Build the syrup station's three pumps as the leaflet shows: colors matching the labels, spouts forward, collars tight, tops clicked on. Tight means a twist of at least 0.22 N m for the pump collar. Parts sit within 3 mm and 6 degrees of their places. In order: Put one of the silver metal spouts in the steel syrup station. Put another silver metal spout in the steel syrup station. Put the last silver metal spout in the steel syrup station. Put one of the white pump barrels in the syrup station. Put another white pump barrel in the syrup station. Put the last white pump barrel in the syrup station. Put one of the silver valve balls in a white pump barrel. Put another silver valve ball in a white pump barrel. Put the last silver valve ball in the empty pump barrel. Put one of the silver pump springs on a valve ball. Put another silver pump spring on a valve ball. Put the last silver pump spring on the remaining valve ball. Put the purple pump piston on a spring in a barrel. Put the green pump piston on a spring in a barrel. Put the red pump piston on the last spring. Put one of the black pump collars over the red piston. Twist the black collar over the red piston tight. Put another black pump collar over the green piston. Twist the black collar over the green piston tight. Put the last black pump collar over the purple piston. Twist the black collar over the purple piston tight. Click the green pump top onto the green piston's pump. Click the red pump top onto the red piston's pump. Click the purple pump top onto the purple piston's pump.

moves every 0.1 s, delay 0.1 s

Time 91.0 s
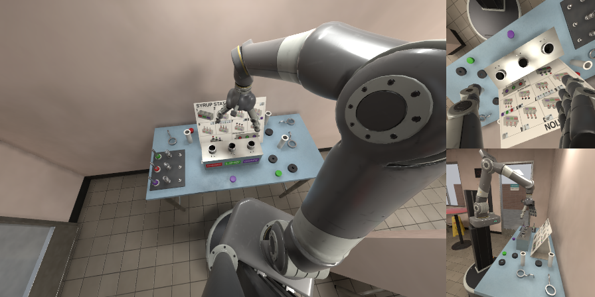C560 R518635361500600500410500543152t500408676i530590678m500590678r470590678e547528274 E525559

hold
B502500506
B507500520
B513500537
R499500501 B517501551
R499500500 B519501559
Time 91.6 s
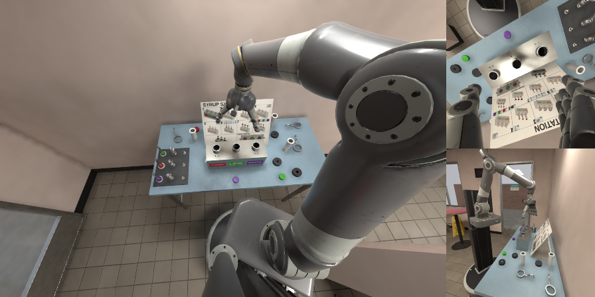C560 R518635361500600500410500543152t500408676i530590678m500590678r470590678e547528273 E525559

R498500499 B520501559
B518501552
B514501541
R501500500 B508500524
hold
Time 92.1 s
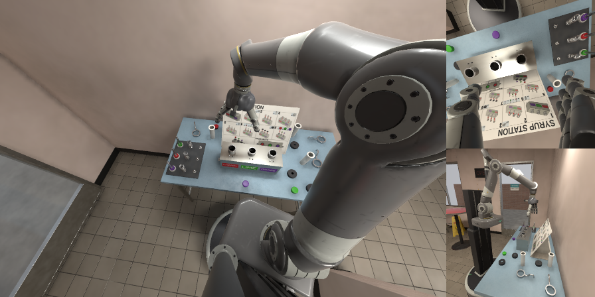C560 R518635361500600500410500543152t500408676i530590678m500590678r470590678e547528274 E525559

R502499499
hold
hold
hold
E493501
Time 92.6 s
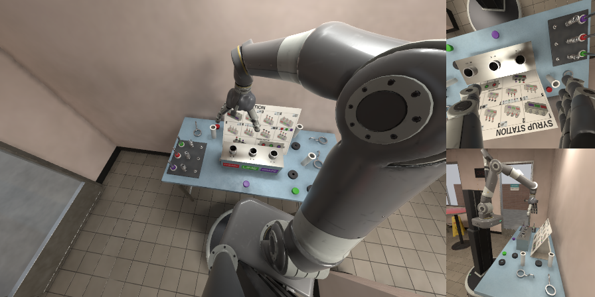C560 R518635361500600500410500543152t500408676i530590678m500590678r470590678e547528274 E525559

E471504
E441509
E418512
E413513
E431510
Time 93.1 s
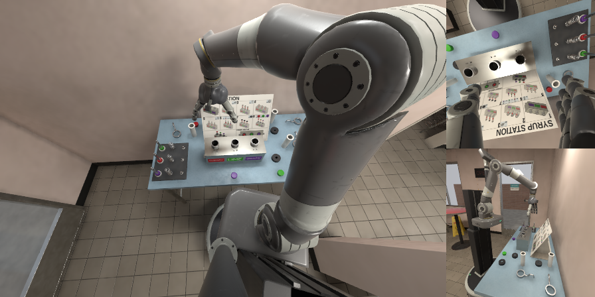C562 R484634362500600500402500519152t500408676i530590678m500590678r470590678e534528285 E510562

hold
hold
hold
hold
hold
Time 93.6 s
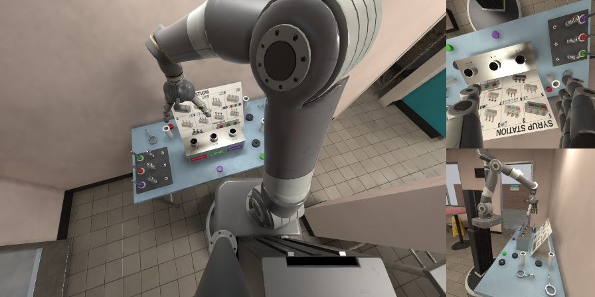C563 R460633357500600500400500500152t500408676i530590678m500590678r470590678e523527291 E500563

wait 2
R495503501500503500500t500507500i500493500m500493500r500493500
R489507502500506500500t500512500i500488500m500488500r500488500
R479512503500512500500i500489500m500489500r500489500
R471516504500519500500t500509499i500490499m500490499r500490499
R466519505500524500500t500508499i500489499m500489499r500489499
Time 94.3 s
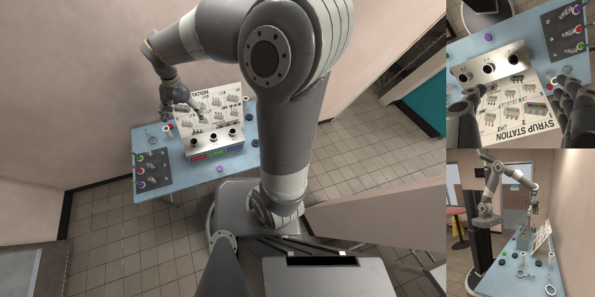C563 R453637359500600500401500515136t500419676i530578679m500578679r470578679e520529295 E500563

R464521505501528501500t500507500i500489500m500489500r500489500
R465521505501531501500t500507500i500488500m500488500r500488500
R466519505501533501500t500507500i500487500m500487500r500487500
R467518505501534501500t500507500i500488500m500488500r500488500
R468518505501534501500t500508499i500488500m500488500r500488500
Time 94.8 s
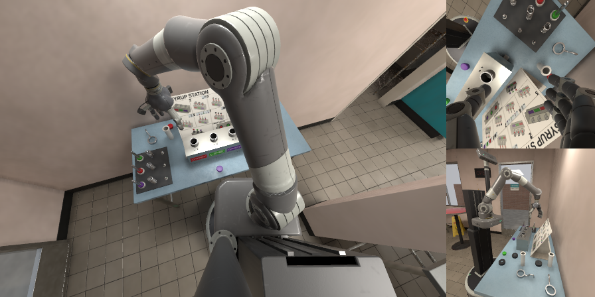C563 R434649362501600500426500567108t500429676i530560678m500560678r470560678e506538305 E500563

R469518504501534501500t500509499i500488500m500488500r500488500
R470517504501534501500t500510500i500495500m500495500r500495500
R471517504501534501500t500511500i500495500m500495500r500495500
R471518505501534501500t500511500i500497500m500497500r500497500
R471519505501535501500t500511500
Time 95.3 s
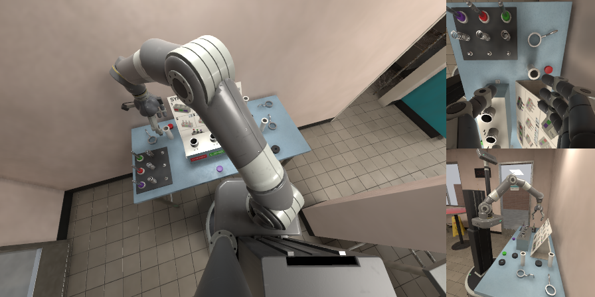C563 R417659364501600500483500599084t500441676i530549678m500549678r470549678e490549309 E500563

R471520504501535501500t500501500i500498500m500498500r500498500
R472521504501534501500t500508500i500494500m500494500r500494500
R473522504501534501500t500501500i500499500m500499500r500499500
R473523504501534500500t500510499i500496499m500496499r500496499
R474525504501533500500t500502500i500502500m500502500r500502500
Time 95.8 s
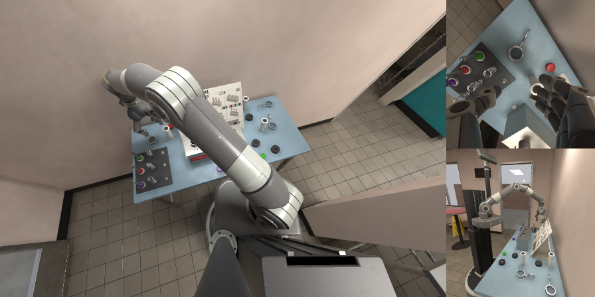C563 R401670367501600501549499587071t500450676i530544678m500544678r470544678e474564309 E500563

R475529504501533501500
R477532504501532501500
R480534504501529500500
R483534503501526500500i500501500m500501500r500501500
R489531502501520501500
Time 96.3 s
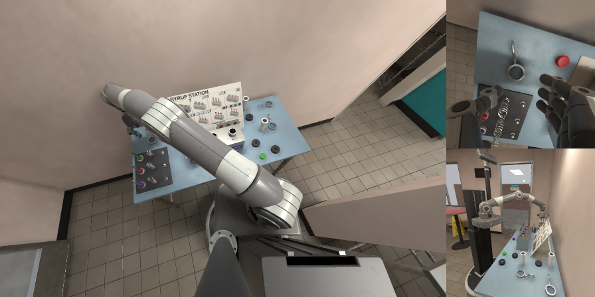C563 R388688369503600500590497544071t500452676i530546678m500546678r470546678e461586310 E500563

R494526501501515501500
R497518501501510501500
R498512500500505501500
R500505500
hold
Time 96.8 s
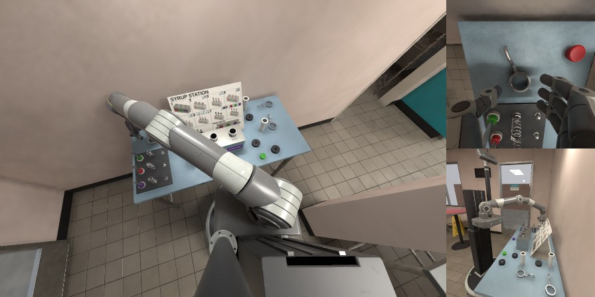C563 R385699369502600500597498523071t500452676i530546678m500546678r470546678e458598311 E500563

R500499500500500500500
hold
hold
R500506501500501500500
R500512501
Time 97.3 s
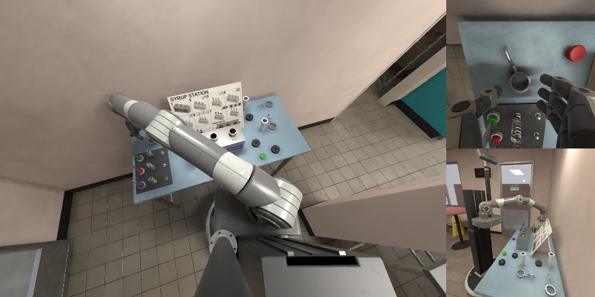C563 R385699369502600500597498523071t500452676i530546678m500546678r470546678e458599311 E500563

R500518501500501500500
R499519501
R500517500
R500512500t500504500i500496500m500496500r500496500
R500506500t500512500i500488500m500488500r500488500
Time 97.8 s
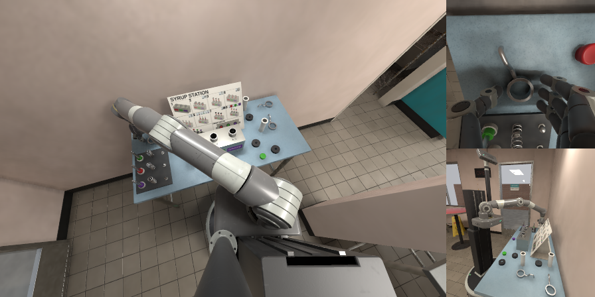C563 R385708370503600500598497521071t500452676i530546678m500546678r470546678e457606312 E500563

R500502500
Rt500512500i500488500m500488500r500488500
Rt500503500i500499500m500499500r500499500
Rt500507498i500499499m500497499r500499499
Rt500513497i500498499m500493498r500498499
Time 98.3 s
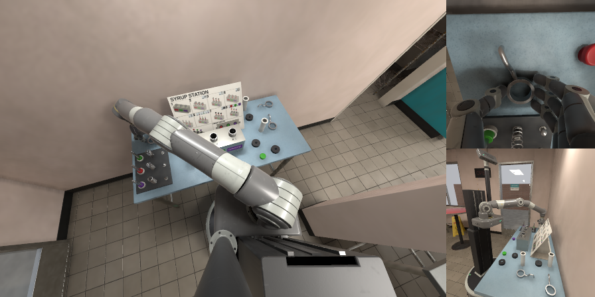C563 R385709370502600500598498521054t500461676i530534678m500538679r470534678e457606313 E500563

Rt500515496i500495499m500491498r500495499
Rt500515496i500493499m500487498r500493499
Ri500494499m500485498r500494499
Rt500513497i500495499m500483497r500495499
Rm500482497
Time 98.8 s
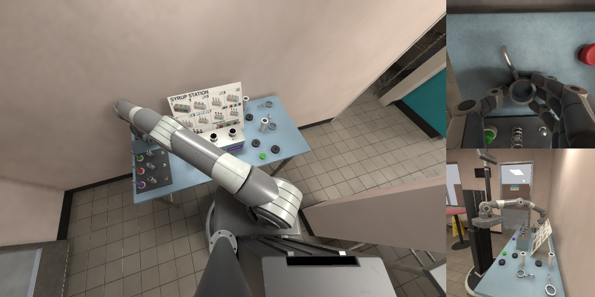C563 R385709370502600500598498521051t500466675i530528677m500540679r470528677e457607313 E500563

Rt500513497m500481496r500497499
hold
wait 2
R500494500
R501486500500498500500
R501474500500492500500
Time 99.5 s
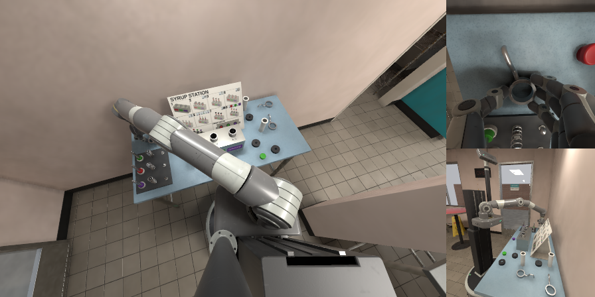C563 R385708370503600500598497522051t500465675i530527676m500540678r470527676e457606312 E500563

R503465499500485500500
R506459498500479500500
R510458497500475500500
R514460496500472500500
R518463495500470499500
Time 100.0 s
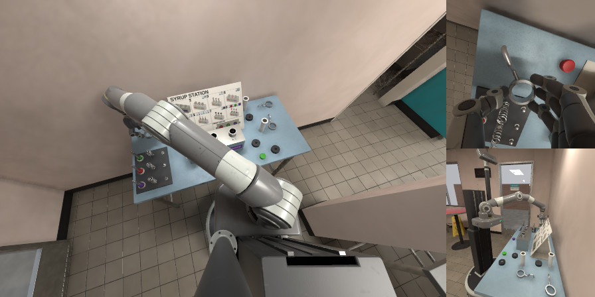C563 R388688369501600502583498556051t500465675i530527676m500540678r470527676e460589311 E500563

R521466493500470499500
R523470493500469499500
R526474492499468499500
R528478491499468499500
R530481491500468500500
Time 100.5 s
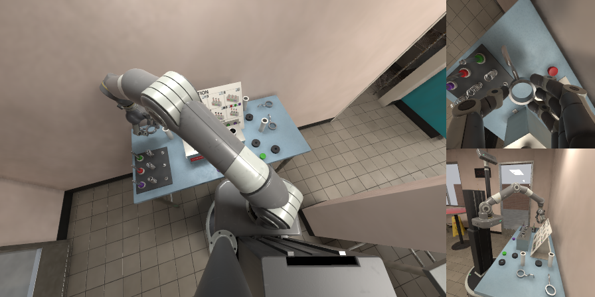C563 R401671365501600503536497593051t500465675i530527676m500540678r470527676e472565308 E500563

R531483491499468500500
R532486491499468499500
R532489491500468499500
R532491490500468499500
R534491489499468499500
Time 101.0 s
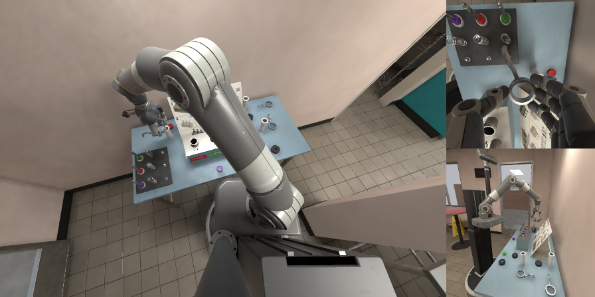C563 R418663359499600503474497596051t500465675i530527676m500540678r470527676e488549306 E500563

R535493490499468499500
R535494490499468500500
R535495489499469500500
R537495489500469499500
R538496488500470499500
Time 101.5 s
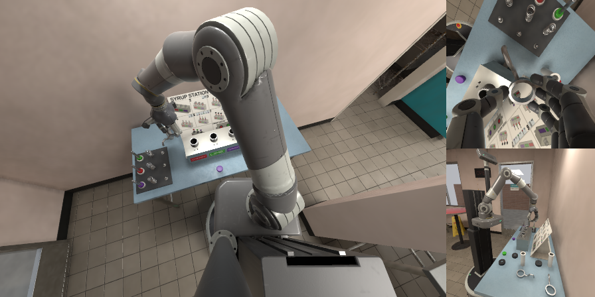C563 R438660353497600502422497563051t500465675i530527676m500540678r470527676e504537303 E500563

R539498488499471499500
R539502488499474499500
R536506489499478500500
R528511492499483500500
R518515495500488499500
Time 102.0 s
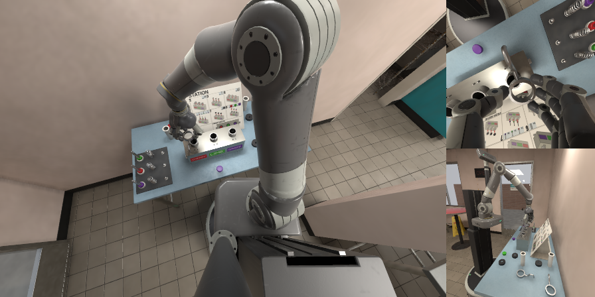C563 R458661347497600501402497518051t500465675i530527676m500540678r470527676e518530297 E500563

R509515497500494499500
R502511499500498499500
R500505500
R500501500500500500500
hold
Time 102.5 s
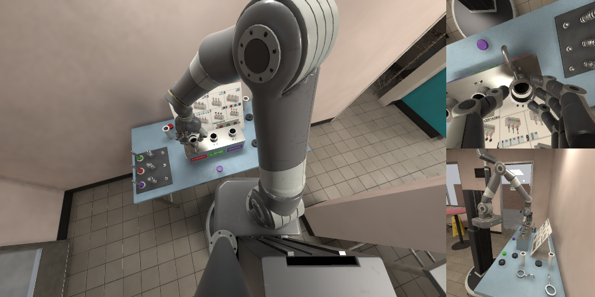C563 R462667345498600500400498509051t500465675i530527676m500540678r470527676e519531299 E500563

hold
R500500500
R501502501499500501500
R501504501498500502500
R501505501498500502500
R501505500
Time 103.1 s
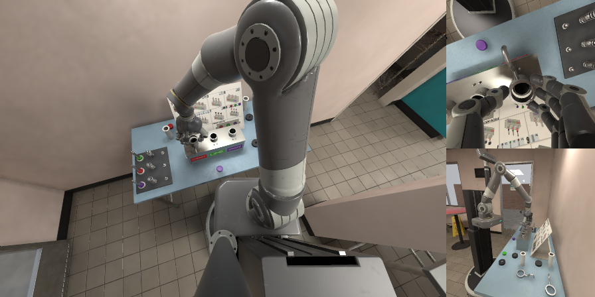C563 R462669346496600499401496509051t500465675i530527676m500540678r470527676e519531300 E500563

R500505499500500501500
R500505500
R500506500
R500506500
R500505499
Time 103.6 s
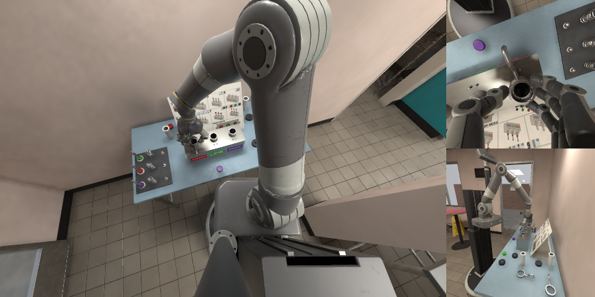C563 R462672346495600498401495509051t500465675i530527676m500540678r470527676e519532302 E500563

R501505499
R501505500
R500505500t500513498i500498500m500480496r500499501
R500505500
R500505500
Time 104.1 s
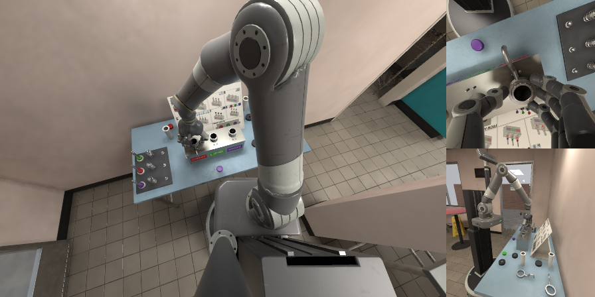C563 R462675346495600498401495509051t500465675i530526676m500540678r470527677e518533304 E500563

R500505500
R500506500
R501506500
R501505500t500512497i500500499m500482496
R500503500m500483496
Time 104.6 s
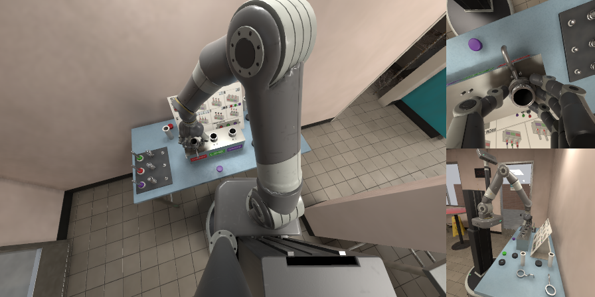C563 R462678346495600498401495509051t500465676i530526677m500539678r470527677e517535306 E500563

R500500500t500511497r500500499
Ri500499500
Rm500482496
hold
hold
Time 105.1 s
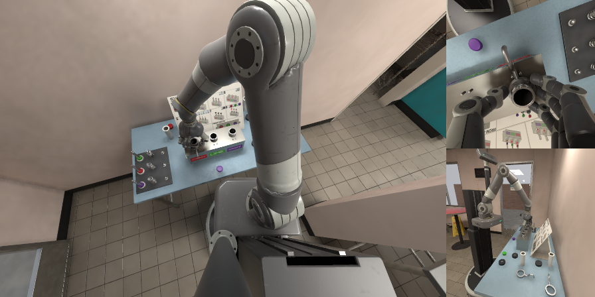C563 R462678346495600498401495509051t500465676i530526676m500540678r470527676e517535306 E500563

hold
R500499500t500505499i500499500m500491498
Rt500501500i500501500m500499500
R500499500t500499500i500502500m500502500r500502500
Rt500497500i500503500m500503500r500503500
Rt500496500i500504500m500503500r500505500
Rt500492500i500511501m500507500r500511501
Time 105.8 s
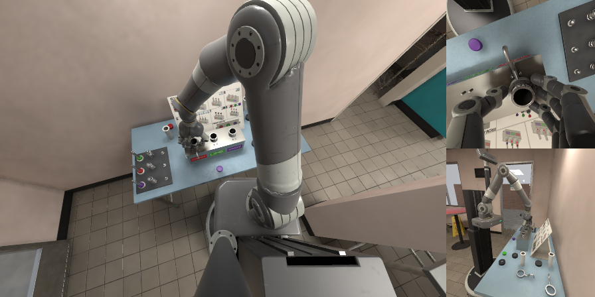C563 R462678346495600498401495509056t500463676i530528676m500542679r470529676e517535306 E500563

Rt500491500i500514501m500507500r500513501
Ri500512501m500503499r500512501
Ri500508501m500498500
Rm500496500
R500497500m500497500
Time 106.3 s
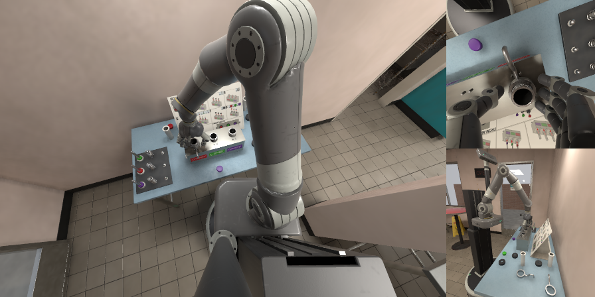C563 R462678346495600498401495509069t500454676i530543678m500547678r470543678e517535306 E500563

R500491500
R500484500
R500479500
R503475501
R509474504500502500500
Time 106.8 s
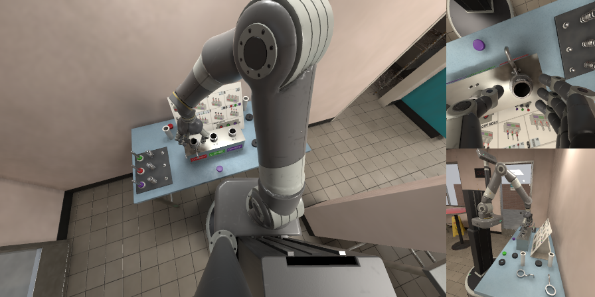C563 R462670346495600499401495509067t500454676i530544678m500545678r470544678e519532302 E500563

R519477511500505500500t500498500i500503500m500502500r500503501
R534485519499507499500
R546493525499508499500t500498500i500502500r500502500
R550498527500510500500
R547501526500510500500
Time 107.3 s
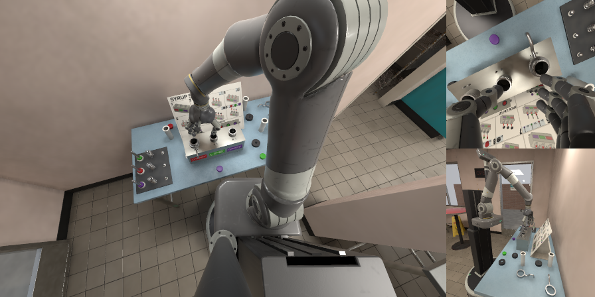C563 R479661355495600499402495521070t500452676i530546678m500546678r470546678e527528295 E500563

R539503522500509499500
R529504516500508499500
R515502508500506499500
R506500503501505499500
R501500501501505499500
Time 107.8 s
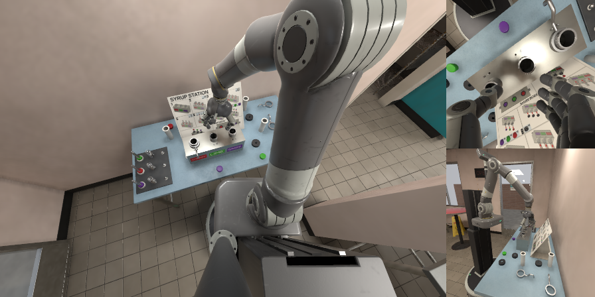C563 R495662364495600500407495535071t500452676i530546678m500546678r470546678e532528297 E500563

R506501503500506500500
R520503511500508500500
R534505520500511500500
R543506527500513500500
R547507531500515499500
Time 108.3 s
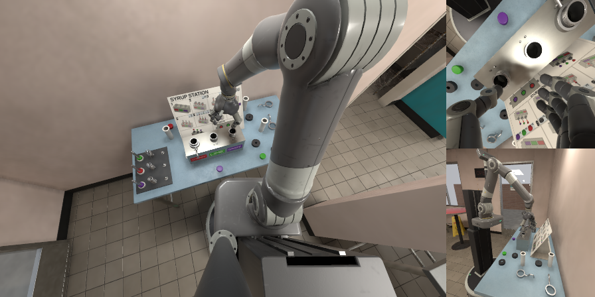C563 R506664370495600501414496550071t500452676i530546678m500546678r470546678e534529299 E500563

R547507534500516499500
R546507535500516499500
R546507536501516499500
R545507537501516499500
R543506538501516500500
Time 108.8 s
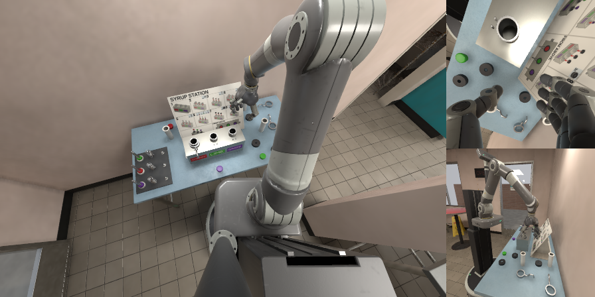C563 R532668389497600501433497574071t500452676i530546678m500546678r470546678e540535311 E500563

R542506540501516500500
R541507541500516499500
R539507542500515499500
R539507543501515499500
R540507543501515499500
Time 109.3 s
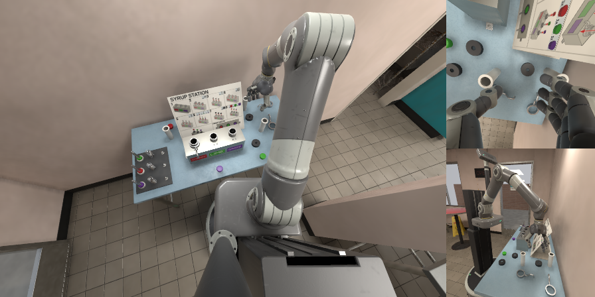C563 R556671412498600501459498591071t500452676i530546678m500546678r470546678e547547327 E500563

R538510543501514500500
R538514543501513500500
R536519542501512499500
R534524539501511499500
R529531534501510500500
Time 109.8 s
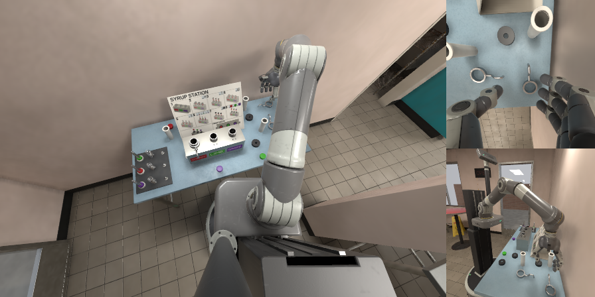C563 R577679435499600501484499599071t500452676i530546678m500546678r470546678e554570344 E500563

R523536527501509500500
R514536517502506499500
R507531509502504499500
R502520504501503500500
R501512502
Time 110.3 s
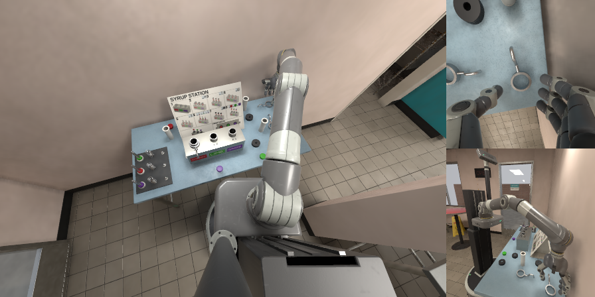C563 R586697446500600501497499600071t500452676i530546678m500546678r470546678e560597354 E500563

R500505501
hold
hold
hold
R500502500501503500500
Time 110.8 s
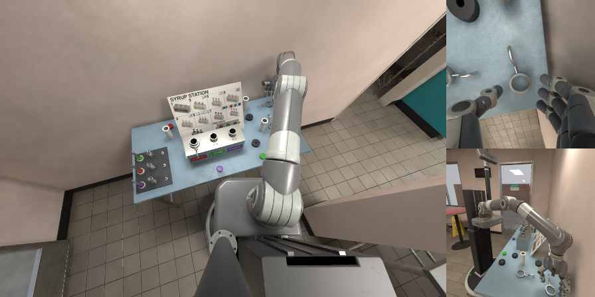C563 R586699446500600502497498600071t500452676i530546678m500546678r470546678e561600354 E500563

R500504500500507500500
R500508500500508500500
R500513501500507499500
R500516500
R500517500
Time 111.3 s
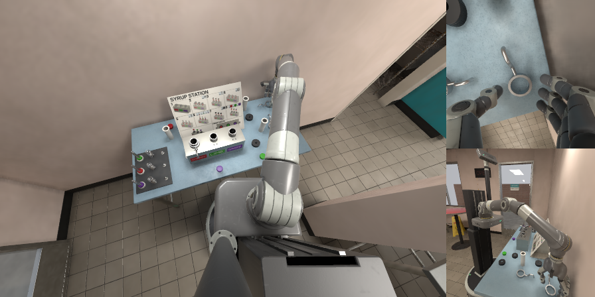C563 R586703446501600502509498600071t500452676i530546678m500546678r470546678e560602355 E500563

R501515500
R500510500t500504500i500496500m500496500r500496500
R500506500t500512500i500488500m500488500r500488500
R500502500t500512500i500488500m500488500
Rt500512500i500488500m500488500r500488500
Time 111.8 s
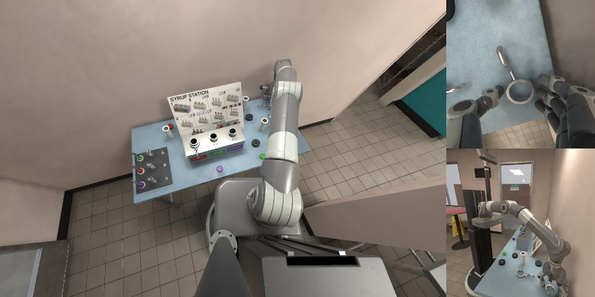C563 R586709446501600502509498600060t500457676i530540678m500540678r470540678e560607355 E500563

Rt500502500i500499500m500499500r500499500
Rt500507498i500499499m500497499r500500499
Rt500512497i500498499m500493498r500498499
Rt500515496i500495499m500491498r500495499
Rt500515496i500493499m500487498r500493499
Ri500494499m500485497r500494499
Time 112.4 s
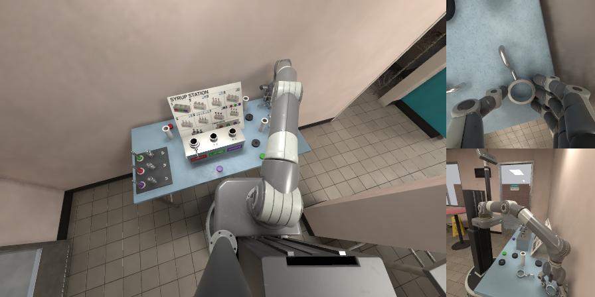C563 R586709446501600502509498600052t500464675i530532677m500539678r470533677e560607355 E500563

Rt500513497m500483497
Ri500497500m500482497r500497500
Rt500513497i500497499
Rm500481496r500498500
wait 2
R500494500
R499485500
